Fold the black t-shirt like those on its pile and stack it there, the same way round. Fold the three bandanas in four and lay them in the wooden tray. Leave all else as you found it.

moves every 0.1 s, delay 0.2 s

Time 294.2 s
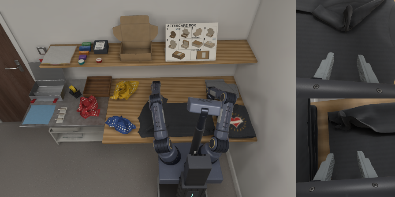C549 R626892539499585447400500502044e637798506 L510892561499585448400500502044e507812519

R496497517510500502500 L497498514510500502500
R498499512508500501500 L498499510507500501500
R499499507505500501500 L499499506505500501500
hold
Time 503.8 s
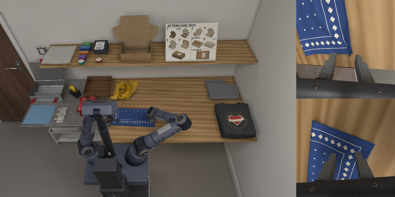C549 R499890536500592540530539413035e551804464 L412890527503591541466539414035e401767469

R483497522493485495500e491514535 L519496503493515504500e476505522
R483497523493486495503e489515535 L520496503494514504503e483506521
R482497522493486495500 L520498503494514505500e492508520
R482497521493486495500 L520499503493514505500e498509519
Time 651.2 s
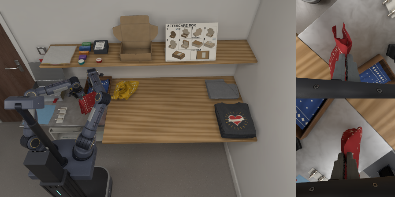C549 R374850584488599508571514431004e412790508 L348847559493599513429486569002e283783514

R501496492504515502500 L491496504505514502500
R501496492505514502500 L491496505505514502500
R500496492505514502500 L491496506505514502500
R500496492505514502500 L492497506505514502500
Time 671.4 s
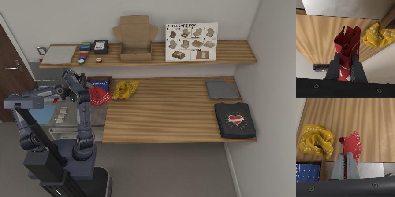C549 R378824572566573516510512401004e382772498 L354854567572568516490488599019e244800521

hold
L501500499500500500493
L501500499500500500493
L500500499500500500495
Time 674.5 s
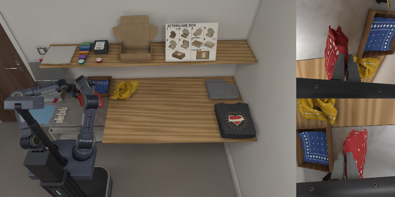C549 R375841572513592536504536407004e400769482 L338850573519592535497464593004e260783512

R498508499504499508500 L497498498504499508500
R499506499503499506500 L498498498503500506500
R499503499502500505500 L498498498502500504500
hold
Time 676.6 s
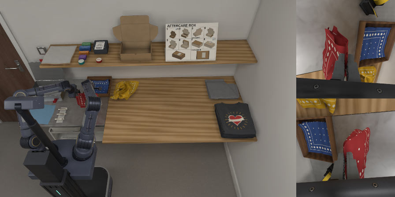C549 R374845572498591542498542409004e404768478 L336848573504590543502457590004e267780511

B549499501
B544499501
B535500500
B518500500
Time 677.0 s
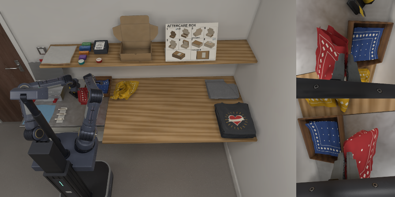C549 R375846592497591542498542409004e405769495 L337849592504591542502458591004e267781527

L500497495
hold
hold
hold
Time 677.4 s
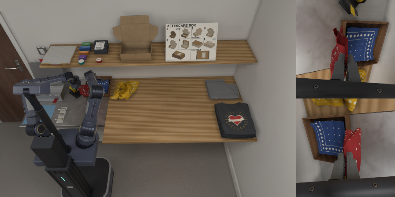C549 R375845597497591542498542409004e405768504 L337848598504590543502457590004e267780536

hold
hold
hold
hold
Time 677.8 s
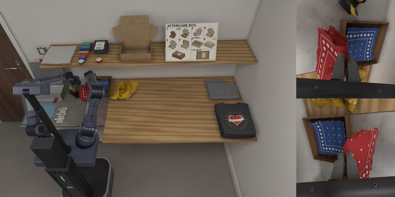C549 R375846598497591542498542409004e405768504 L337849599504591542502458591004e267780536

hold
hold
hold
hold
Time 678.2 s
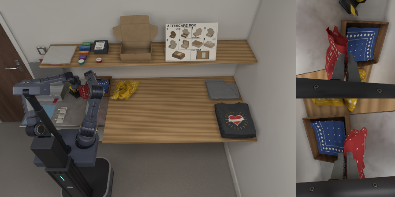C549 R375846598497591542498542409004e405768504 L337849598504590542502457590004e267780536

hold
hold
hold
hold
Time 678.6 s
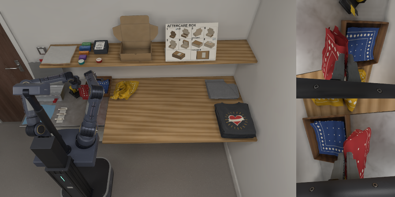C549 R375846598497591542498542409004e405768504 L337849598504590542502457590004e267780536

hold
hold
hold
hold
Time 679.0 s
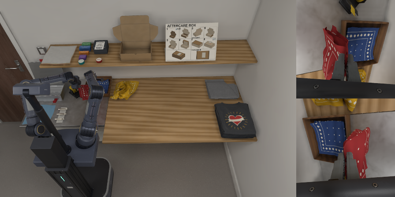C549 R375846598497591542498542409004e405768504 L337849598504590542502457590004e267780536

hold
hold
hold
hold
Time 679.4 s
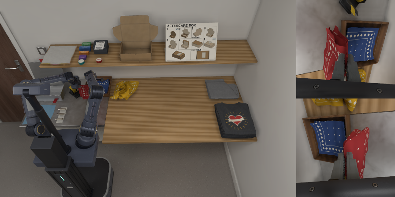C549 R375846598497591542498542409004e405768504 L337849598504590542502457590004e267780536

hold
hold
hold
hold
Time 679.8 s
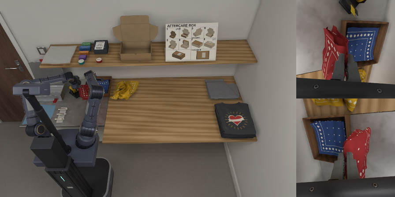C549 R375846598497591542498542409004e405768504 L337849598504590542502457590004e267780536

hold
hold
hold
hold
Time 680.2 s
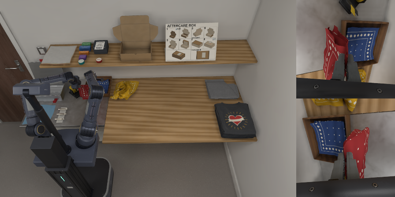C549 R375846598497591542498542409004e405768504 L337849598504590542502457590004e267780536

hold
hold
R500499500
R500499502502500500500 L500499502502500500500
R500498506504500500500 L500498507504500500500
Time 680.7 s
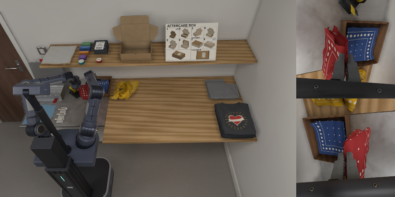C549 R375846598497591542498542409004e405768504 L337849598504590542502457590004e267780536

R500498510507500500500 L500497512507500500500
R501497515510501500500 L501496516510500500500
R502497520512501500500 L501495520512501500500
R501496524514500500500 L501494524514501500500
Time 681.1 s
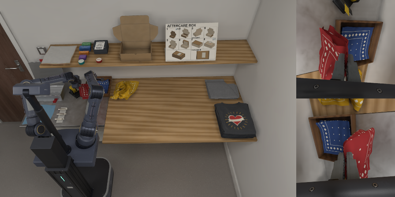C549 R375845601497587548499548412004e405768504 L337848603504587549502451587004e268780536

R501497524515500500500 L501495526515500499500
R501497524515500500500 L501497526515500499500
R502498524514501500500 L502498525514500500500
R502499525512501500500 L502498525512500500500
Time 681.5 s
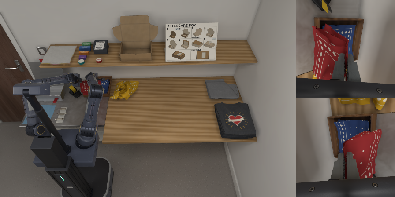C549 R376844611498578563498563422004e404769506 L338846612505578563502437578004e270780536

R501500524511500500500 L501499526511500500500
R501500525511500500500 L501499526510500500500
R501500525510500500500 L501500526510500500500e506511512
R502500525510500500500 L501500526510500499500
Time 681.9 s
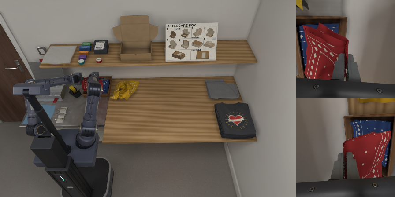C549 R377844623498564577498577436004e400770511 L339846625505564577502423564004e274782538

R501501524509500500500 L500501525510500499500
R500501522508500500500 L501500523509501500500
R501501523509500500500 L501500523509500500500
R502500525510500500500 L502500525509500500500
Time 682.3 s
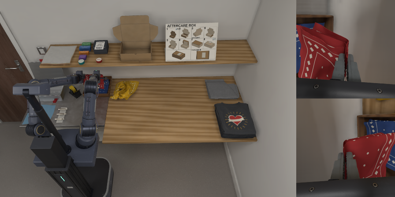C549 R378846633498554584499584446004e393771518 L340847636505553585501415553004e277786543

R502500525509500500500 L501501526508500500500
R501500525508500500500 L500501526507500500500
R500501525506500500500 L499501525506500500500
R500502525 L500501526
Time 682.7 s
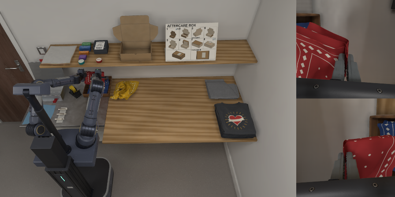C549 R379847644499543590499590457004e401779527 L341847647506543590501410543004e281791547

R499502525 L499502526
R499501524501500500500 L499502525501500500500
R499502524502500500500 L499502525502500500500
R499503525 L500502525
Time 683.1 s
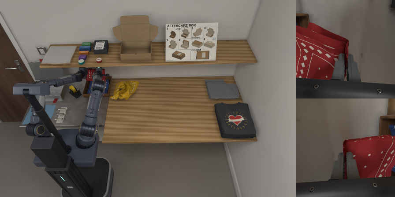C549 R379848656499540592499592460004e401785535 L341849659506540592501408540004e285798552

R500504525 L499503526
R499503525501500500500 L499503525502500499500
R499503522 L499503522
R499502519 L499503519
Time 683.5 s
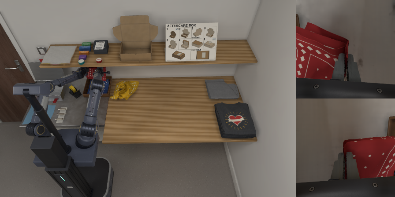C549 R379850666498539592499592461004e396791543 L342850669505539592501408539004e290807556

R499501514502500500500 L499502515501500500500
R499500509 L499500510
R500500505 L500499504
L499499500
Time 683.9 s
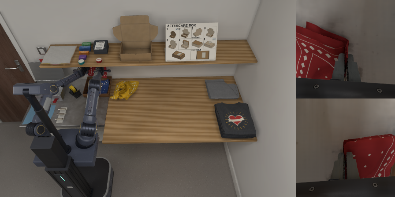C549 R379852675498538593499593462004e389797548 L341852679506538593501407538004e294817559

hold
hold
hold
hold
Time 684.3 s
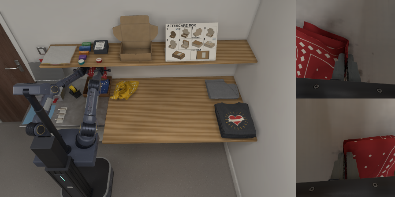C549 R379851676498537593499593463004e388798549 L341852680506537593501407537004e295819560

hold
hold
hold
hold
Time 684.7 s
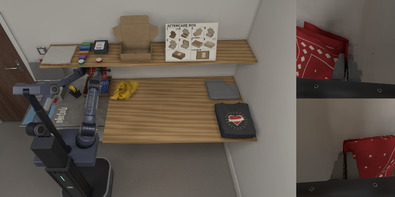C549 R379851676498537593499593463004e388798549 L341852680506537593501407537004e295819560

hold
hold
hold
hold
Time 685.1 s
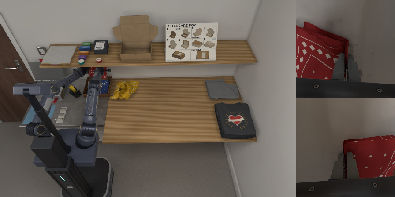C549 R379851676498537593499593463004e388798549 L341852680506537593501407537004e295819560

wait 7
L500500499
R500500499 L500501499
R500501500 L500504499
R499502500 L499506499
R499502501 L499507500
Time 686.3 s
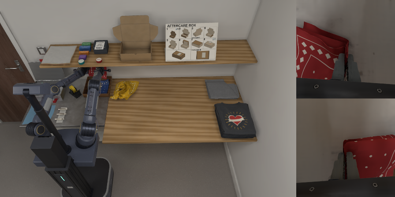C549 R380852676498537593499593463004e388798550 L342853680506537593501407537004e296820560

R499502501 L499507501
R499501501 L499507501
R500500500 L499506500
R500500500500500499500 L500504499
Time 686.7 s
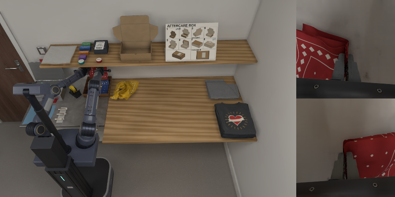C549 R379853677498537593499593463004e388800550 L342856681506537593501407537004e296822560

L500502499
R498500499
hold
hold
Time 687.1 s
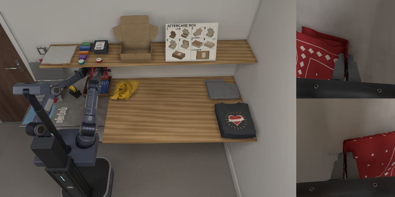C549 R379853678499538593500593462004e386800551 L342858681506537593501407537004e297824561

hold
R500499498
hold
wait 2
R500499495 L498502496
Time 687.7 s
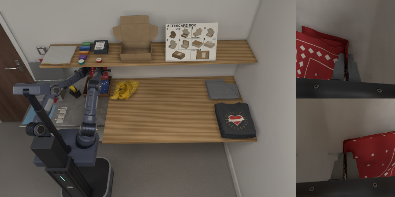C549 R379854678499538593500593462004e387800551 L342858681506537593501407537004e297824561

R499500491500501501500 L498505493
R499506488 L499510491499500500500e494500501
R499513487499500500500 L499515490498500500500
R500521485497499500500 L499521487497500500500
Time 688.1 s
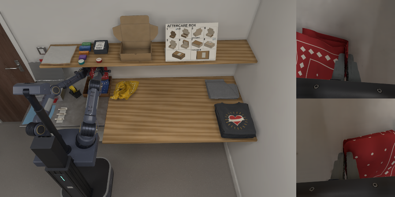C549 R379854676499538593499593462004e389800550 L342860680506537593501407537004e296823561

R499524482496499500500 L499523483496500500500
R499527479494500500500e501499499 L499525479493500500500
R499528478492500500500e490495499 L499525478491500500500
R498526480490500500500e485494500 L499523479491500500500
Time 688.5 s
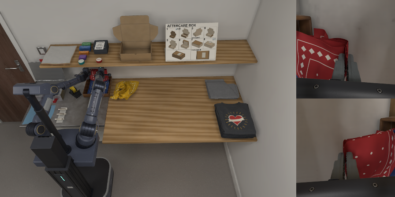C549 R379864669499542591499591458004e397801549 L342869674506542590501409543004e294821561

R499525481490500500500e482495501 L499520481491500500500
R500519485493500500500 L499514485492500500500
R500512489495500500500 L499509489494500500500
R500506493 L500504493
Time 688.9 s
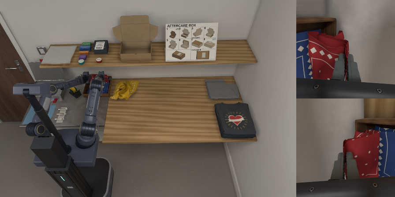C549 R379875661498554584499584446004e392798548 L341879666505554584501416554004e291819561

hold
hold
hold
hold
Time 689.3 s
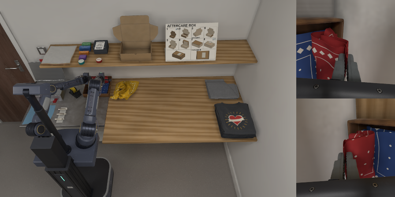C549 R379877659498557582499582443004e390797548 L341881664505557582501418557004e290819561

R500500498499500500500 L499500498499500500500
R500501496498500500500 L499502496
R498503494497500500500 L499503494498500500500
R499506491497501500500 L500504492497500500500
R499508490496500500500 L500506491495500500500
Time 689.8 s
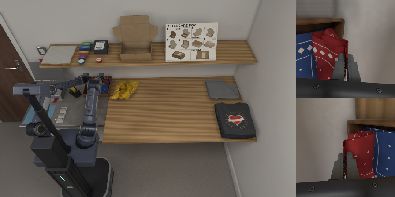C549 R379878659498558581499581442004e387796548 L341881664505558581501419558004e289819561

R501508489495500500500 L500507489495500500500
R499508488495500500500 L499508489495500500500
R499508488495500500500 L499507488495500500500
R500509488495500500500 L499507489495500500500
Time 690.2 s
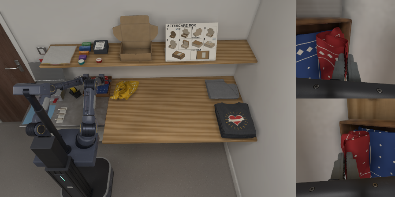C549 R379881656498563578498578437004e380795548 L341884660505563578502422563004e289818561

R500508488495500500500 L500507489495500500500
R500509488494500500500 L500508489494500500500
R500509488494500500500 L500508488494500500500
R500509488494500499500 L499508488494500500500
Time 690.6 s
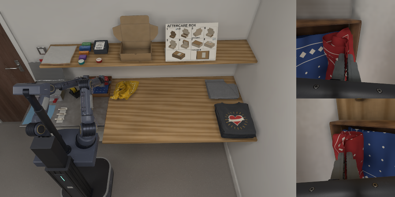C549 R378884651498568573498573432004e372795548 L341887656505568573502427568004e287818561

R500508488494501499500 L500507488494500500500
R500508488494500500500 L500506488494500500500
R500508488494500500500 L500507488494500500500
R500509489494500500500 L499507488494500500500
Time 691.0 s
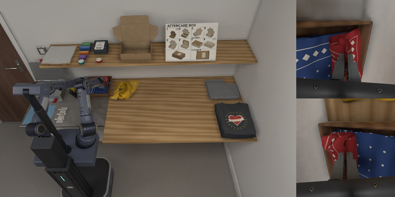C549 R378889647498574567498567426004e364796547 L341891652505574567502433574004e286818561

R499508489494500500500 L499507488494500500500
R500508489494500500500 L499507489494500500500
R500508489494500500500 L500507489493500500500e497509503
R500509489493500500500 L500507489493500500500
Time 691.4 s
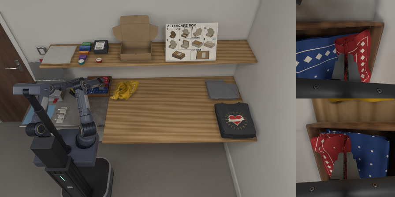C549 R378892642498580560498560420004e360798548 L341894647505580560502440580004e285818561

R500509489493500500500 L500507489493500500500
R500509489493500500500 L499507490493500500500
R500509489493500500500 L499507490493500500500
R500509490493500500500 L499508489493500500500
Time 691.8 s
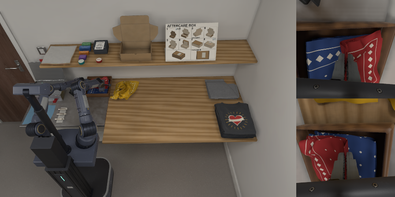C549 R378896638498585552498552415004e356800548 L341898643505585552502448585004e284821562

R499509490493500500500 L500508489493500500500
R500508490493500500500 L500507491493500500500
R500506492494500500500 L500505492494500500500
R500504494496500500500 L500503494496500500500
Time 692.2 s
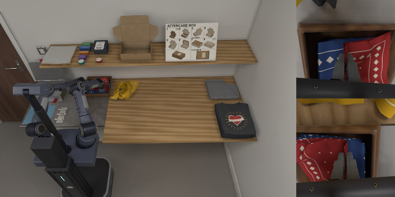C549 R378901634498590543498543410004e354803549 L341901639504590543502457590004e284823563

R500502496498500500500 L500502495
R500501497 L500501497499500500500
L499500498499500500500
hold
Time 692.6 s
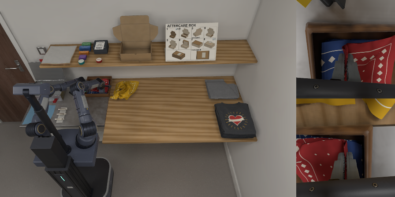C549 R378903632498593537498537407004e353804550 L341903637504593538502462593004e284824563

hold
hold
R500500498500500500510 L500500497500500500510
R499500496 L500501496500500500509
L500501496
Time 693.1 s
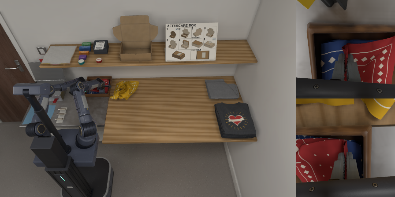C549 R378903632498593537498537407004e353805550 L341903637504593537502463593004e284824563

hold
L500499499
hold
hold
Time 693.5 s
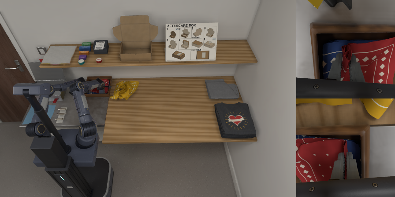C549 R378903631497593537498537407004e353804550 L341904636504593537502463593013e284824563

hold
hold
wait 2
R500498499 L500497498
R500496498 L500495497
